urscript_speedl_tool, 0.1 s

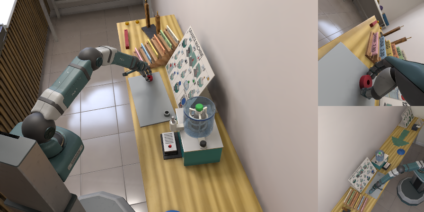R -126 1127 1274, 35 94 -2, 6 0 100, 37, tips 15 18 125, 24 70 126, 6 70 125. Base. Camera 1954, -4 74 67, 100 6 0

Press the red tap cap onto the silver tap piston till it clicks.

speedl(in_tool([0.000, 0.000, 0.000, 0.00, 0.00, 0.00]), a=5)
rq_move(203)
set_thumb([0.000, 0.038, -0.011])
set_index([-0.010, -0.024, -0.012])
set_middle([0.000, -0.012, -0.011])
set_base([0.000, 0.000, 0.00])
